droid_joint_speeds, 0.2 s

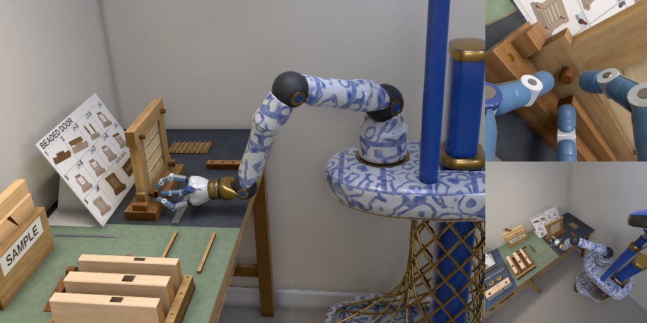R joints -42 64 -18 102 34 -63 65, 698 199 61, 99 0 -10, 5 -86 50, 28, tips 0 -21 147, 18 11 146, -21 12 147. Torso joints 563. Base. Camera 121 1714 908, 19 -88 -43, -98 -18 -8

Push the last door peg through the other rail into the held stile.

[0.00, 0.00, 0.00, 0.00, 0.00, 0.00, 0.00, 0.82, 0.000, 0.000, 0.000, 0.000, 0.000, 0.000, 0.000, 0.000, 0.000, 0.000, 0.000, 0.000, 0.00]
